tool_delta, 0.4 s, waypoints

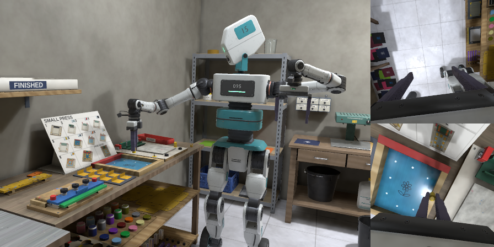R -285 425 1726, 0 100 0, 16 0 99, 19. L 522 196 1470, 0 100 0, -92 0 39, 128. Base. Camera 1275, 0 15 99, 100 -3 0

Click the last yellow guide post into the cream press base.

R500500500500500500481 L500500500500500500500 B433500504
